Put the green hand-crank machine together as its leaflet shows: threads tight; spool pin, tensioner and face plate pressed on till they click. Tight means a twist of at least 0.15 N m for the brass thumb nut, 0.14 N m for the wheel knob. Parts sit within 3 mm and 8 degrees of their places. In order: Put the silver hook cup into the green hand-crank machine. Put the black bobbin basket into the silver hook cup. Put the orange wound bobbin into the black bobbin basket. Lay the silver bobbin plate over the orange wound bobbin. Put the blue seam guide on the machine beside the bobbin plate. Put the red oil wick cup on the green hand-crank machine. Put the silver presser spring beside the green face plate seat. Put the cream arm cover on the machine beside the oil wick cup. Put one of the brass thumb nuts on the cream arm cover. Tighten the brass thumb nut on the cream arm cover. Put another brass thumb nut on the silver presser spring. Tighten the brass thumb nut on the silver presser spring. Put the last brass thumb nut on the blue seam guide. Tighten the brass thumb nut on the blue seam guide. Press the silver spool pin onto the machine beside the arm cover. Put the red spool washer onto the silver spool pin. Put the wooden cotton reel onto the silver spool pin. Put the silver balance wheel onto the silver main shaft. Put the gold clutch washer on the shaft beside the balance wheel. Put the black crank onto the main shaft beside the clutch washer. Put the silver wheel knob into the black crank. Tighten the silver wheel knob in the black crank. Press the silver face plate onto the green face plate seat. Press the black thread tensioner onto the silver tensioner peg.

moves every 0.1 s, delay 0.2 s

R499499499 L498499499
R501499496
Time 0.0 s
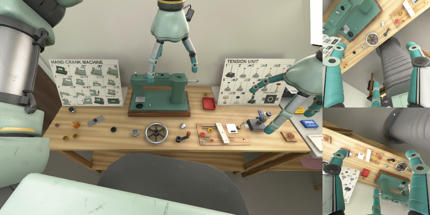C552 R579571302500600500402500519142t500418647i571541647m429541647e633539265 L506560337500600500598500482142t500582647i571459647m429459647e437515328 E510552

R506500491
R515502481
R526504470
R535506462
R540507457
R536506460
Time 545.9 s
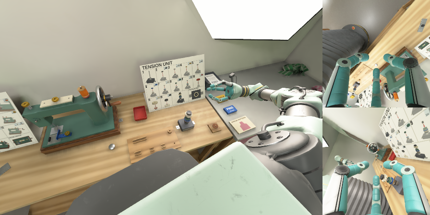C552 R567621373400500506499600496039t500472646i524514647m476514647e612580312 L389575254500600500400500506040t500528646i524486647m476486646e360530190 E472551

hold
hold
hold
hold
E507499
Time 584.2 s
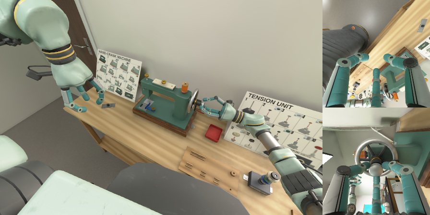C548 R556622363413500550473585454033t500474646i521512646m481512647e604609265 L440576325500600499436501577040t500528646i524486647m476486646e376531302 E519548

R500498498562500466500t500501500m497502500
R500498498565500464500t500504500i497498500m504498500
R500499498560500467500t500504500i496498500
R500499498549500473500t500504500i496498500
R500499498522500488500t500504500i496498500
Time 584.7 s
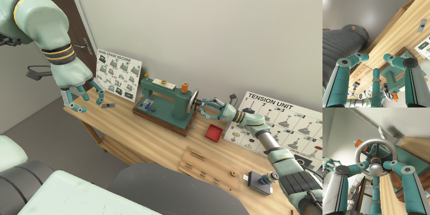C548 R556622363413500550507599512037t500473646i523514646m478513647e603611264 L440576325500600499436501577040t500528646i524486647m476486646e376531302 E519548

R501498499493500504500t500501499i498498499m503498498
R500499499465500519500t500505498i494495497m508496496
R500499499448500529500t500508497i490493495m512494495
R501498498438500535500t500506498i492496497m509495497e506491504
R501498498436500536500i492497497m508495497
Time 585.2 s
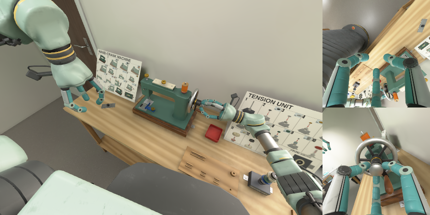C548 R556622363413501550521591536030t500476646i520511646m482511646e602611264 L440576325500600499436501577040t500528646i524486647m476486646e376531302 E519548

R501498499440500533500t500507497i490497496m508494496
R501499499449501528500t500508497i489496496m510493495
R501499499466501519500t500509497i488495495m511492494
hold
R501499499492500504500
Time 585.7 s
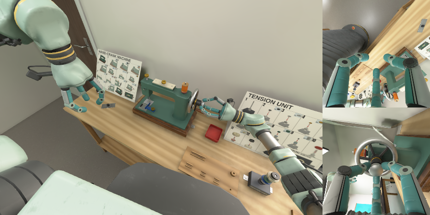C548 R556622363413500549477588459028t500477646i519511646m482511647e604609265 L440577325500600499436501577040t500528646i524486647m476486646e376531302 E519548

hold
hold
R501499498500500500500
Rt500506498i492496497m509494496
R501499498501500500500t500502499i497499499m503498499
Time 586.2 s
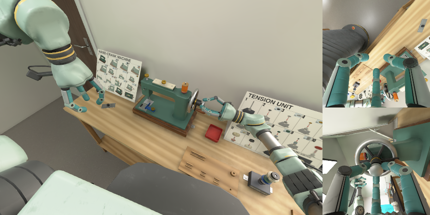C548 R556622363413500550469578446028t500477646i519511646m482510647e605608265 L440577325500600499436501577040t500528646i524486647m476486646e376531302 E519548

R501499499503500498500t500499500i501500500m499500500
R501499499514500493500t500498500i502501500m498501500
R501499499527500485500t500497500i503502500m498502500
R500499498542500477500t500497500i503502500m498502500
R499498498554500470500t500499500i502501500
R499498498562500466500m497502500
R499498498565500464500t500504500i497498500m505497499
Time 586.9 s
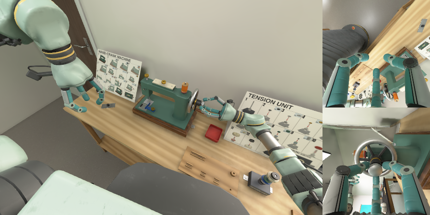C548 R556623363413500550480591465036t500473647i522513646m478512647e604609264 L440576325500600499436501577040t500528646i524486647m476486646e376531302 E519548

R500499498559500467500t500505500i496498500
R500498499548500473500t500505500
R500498499521500488500t500500499i499499500m504498500
R500498499493500504500t500503498i497497498m504498498
R500498499466500520500t500507497i492494496m509496496
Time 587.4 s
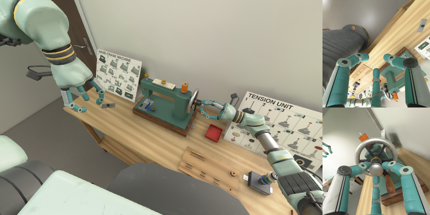C548 R556622363413501550524589540031t500476647i520512647m481511647e602611264 L440576325500600499436501577040t500528646i524486647m476486646e376531302 E519548

R501498498448500530500t500511497i488493495m512494494
R501498498438500535500t500510497i488494495m511493494
R501498498436500536500t500507497i491496496m508494496
R501499499441500533500t500502499i497498499m503498499
R501499499452500527500t500499500i501500500m499500500
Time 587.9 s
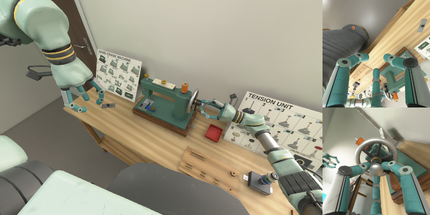C548 R556622363413500550503600505028t500477646i520511646m483511646e603610264 L440577325500600499436501577040t500528646i524486647m476486646e376531302 E519548

R501499499478500512500t500497500i502501500m498501500
R501499499507500496500t500497500i503502500m497501500
R501498499534500481500
R500498498552500471500
R500498498562500465500
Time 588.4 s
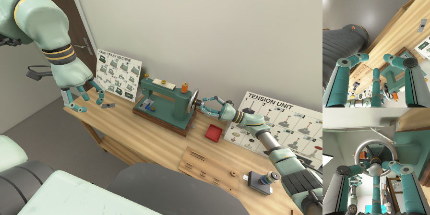C548 R556622363413500550474586456034t500474646i522512646m480512647e604609265 L440577325500600499436501577040t500528646i524486647m476486646e376531302 E519548

R500499498565500464500t500504500i497499500m504498500
R500499498560500467500t500505500i496499500
R500499498549500473500t500505500m504497500
R500499498522500488500t500501499i501500500m501499499
R500498498493500504500t500504498i496497498m506497497
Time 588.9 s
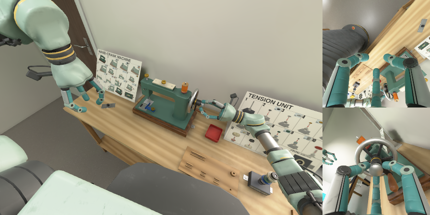C548 R556622363413500550516595528032t500475647i521512646m480511647e602611264 L440576325500600499436501577040t500528646i524486647m476486646e376531302 E519548

R500498499465500519500t500507497i491494496m510496495
R501498499448500529500t500510496i488492494m513494494
R501498499438500535500t500508497i490495496m509495496
R502499498436500536500t500504499i494497498m506497498
R502499499440500533500t500501500i498499500m502499500
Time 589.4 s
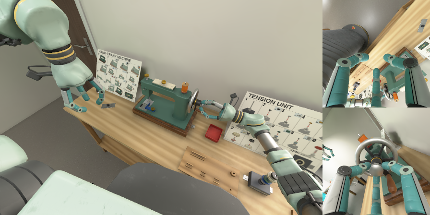C548 R556622363413500550513597522028t500477646i520511646m482510646e602611264 L440577325500600499436501577040t500528646i524486647m476486646e376531302 E519548

R502499499451500527500t500499500i501500500m499500500
R501499499478500512500t500498500i502501500m498501500
R501499499507500496500t500497499i503502499m498501499
R500498498535500481500i502502500
R500498498552500471500t500499500i501501500
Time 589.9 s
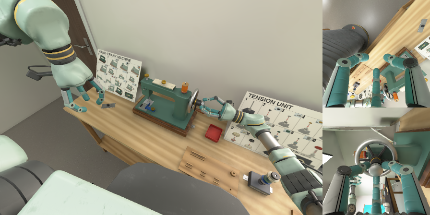C548 R556622363413500550473584453032t500475647i521511646m480512647e604609265 L440577325500600499436501577040t500528646i524486647m476486646e376531302 E519548

R500498498562500466500
R500498498565500464500t500502501i498499501m502499501
R500499498560500467500t500504501i497499501m503498501
R500499498549500473500t500505500m503498500
R500499498522500488500t500506500i496498500m501500500
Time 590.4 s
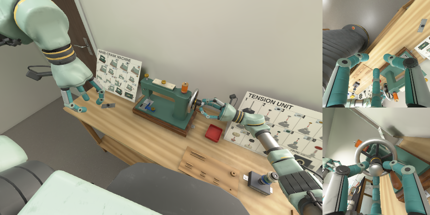C548 R556622363413500550507599512035t500473646i523513646m479512646e602611264 L440576325500600499436501577040t500528646i524486647m476486646e376531302 E519548

R500498498493500504500t500503499i498498499m503499499
R500499498465500519500t500505498i493495497m508496497
R500499499448500529500t500507496i491494495m511494495
R501499499438500535500t500507497i490496496m509494496
R501499499436500536500t500505498i493497497m506496497
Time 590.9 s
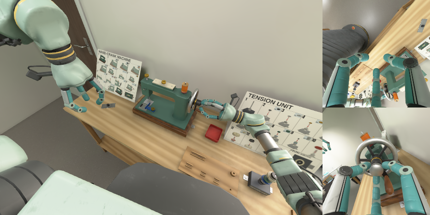C548 R556622363413500550521591536030t500477647i521511647m481511647e602611264 L440576325500600499436501577040t500528646i524486647m476486646e376531302 E519548

R501498499440500533500t500502500i498499500m502499500
R501499499451500527500t500499500i501500500m499501500
R501499498478500512500t500498500i503501500m498502500
R501499499507500496500t500497500i504502500m498502500
R501498498535500481500t500497500m497502500
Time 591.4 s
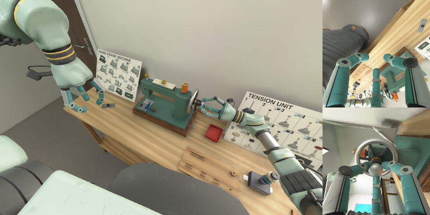C548 R556622363413500549477589460031t500476647i521511647m481511647e604609265 L440576325500600499436501577040t500528646i524486647m476486646e376531302 E519548

R500498498552500471500
R500498498562500466500i500501500m497501500
R500498498565500464500t500506500i495499500m504497500
R500498498560500467500
R500498499549500473500t500507500i495498500m505497500
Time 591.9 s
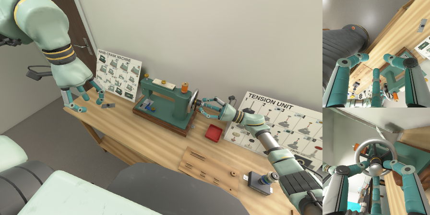C548 R556622363413500550497600495039t500472647i525513647m477513647e603610264 L440577325500600499436501577040t500528646i524486647m476486646e376531302 E519548

R500499499522500488500t500502499i495497500m505497500
R500499499493500504500t500504498i497498499m504498498
R500499498465500519500t500508497i493495497m509496496
R500499498448500529500t500512495i489493494m513494493
R500499498438500534500t500512495i487494494m512493494
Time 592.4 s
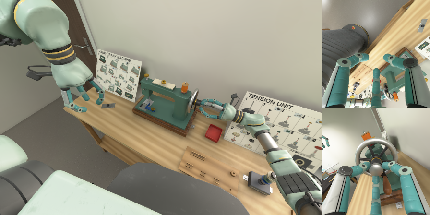C548 R556622363413500550526586544030t500476647i520512647m481510648e601612264 L440576325500600499436501577040t500528646i524486647m476486646e375531302 E519548

R501499499436500536500t500510496i489496495m509493495
R501499499440500533500t500511496i488495495m510492495e506491504
R501499499449500528500i487495494
R501499498466500519500m511492494
R501499498481501510500
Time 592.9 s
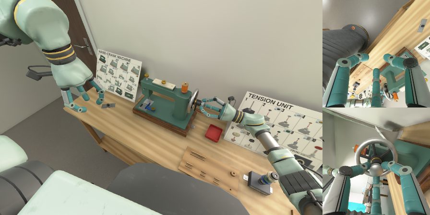C548 R556622363413500549484595472028t500478647i520511646m482511646e603610265 L440576325500600499436501577040t500528646i524486647m476486646e376531302 E519548

hold
hold
hold
hold
Rt500508497i491496496m509494496
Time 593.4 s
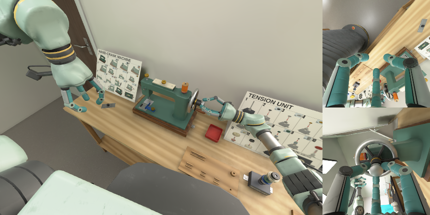C548 R556622363413500550469578446028t500477647i519511646m481510646e605608264 L440576325500600499436501577040t500528646i524486647m476486646e376531302 E519548

R501499498503500499500t500503499i497499499m503498499
R501499498514500493500t500499500i501500500m499500500
R501499499527500485500t500498500i502501500m498501500
R500499499543500476500t500497500i503502500m498502500
R499498499554499470500t500497500i504502500m497503500
R499498498562499466500i502501500
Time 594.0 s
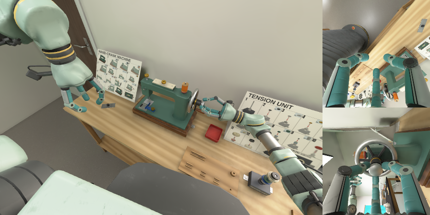C548 R556622363414500550476588459033t500475647i521512646m478511647e604609264 L440576325500600499436501577040t500528646i524486647m476486646e376531302 E519548

R500498498564500464500t500507499i496498500m505498500
R500499498559500467500t500507499i496498500m505498500
R500498498548500473500t500507499i496498500m505497499
R500499498522500488500t500500499i500499500
R500499499493500504500t500505498i495497498m506497498
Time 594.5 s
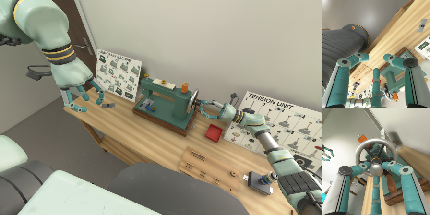C548 R556622363413500550520592535031t500477647i521512647m480511647e602611264 L440576325500600499436501577040t500528646i524486647m476486646e376531302 E519548

R500499499466500520500t500509497i491494496m510495496
R500498499448500529500t500512496i487493494m512493494
R501499499438500534500
R501499499435500536500t500508497i490495496m508494496
R501499499440500533500t500503499i497498499m503498499
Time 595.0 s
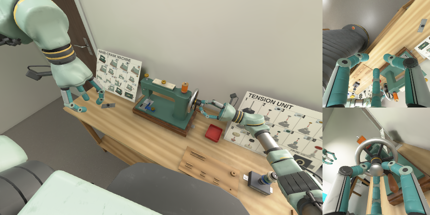C548 R556622363413500550508599514028t500478647i520511646m483511646e602611264 L440576325500600499436501577040t500528646i524486647m476486646e376531302 E519548

R501499499451500527500t500499500i501500500m499501500
R501499499478500512500t500498500i502501500m498501500
R501499499507500496500t500497500i503502500m498502500
R500498498535500481500t500496500i504503500m497502500
R500498498553500471500i502502500m497502500
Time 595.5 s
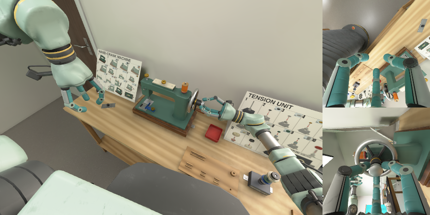C548 R556622364413500550473584453032t500475647i521511646m480512647e604609265 L440576325500600499436501577040t500528646i524486647m476486646e376531302 E519548

R500498498562500466500m497502500
R500498498565500464500t500506499i496499500m504497500
R500498498560500467500t500507499i496498500
R500498498549500473500t500506499i496498500
R500499498522500488500t500500499i496498500
